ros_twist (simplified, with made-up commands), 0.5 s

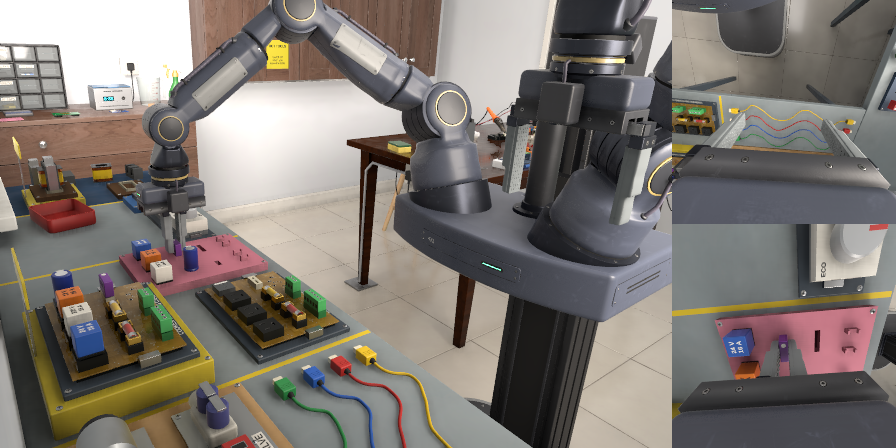R 556 -368 33, 0 0 -100, -100 2 0, 11. L 361 255 265, 0 0 -100, 0 100 0, 110. Base. Camera 855 522 414, -57 -75 -35, -80 60 3

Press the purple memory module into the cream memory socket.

right_twist: {linear: {x: -0.005, y: 0.015, z: 0.056}, angular: {x: 0.00, y: 0.00, z: 0.00}}
right_gripper: {position: 0.000}
left_twist: {linear: {x: 0.000, y: 0.000, z: 0.000}, angular: {x: 0.00, y: 0.00, z: 0.00}}
left_gripper: {position: 0.110}
cmd_vel: {linear: {x: 0.000, y: 0.000}, angular: {z: 0.000}}
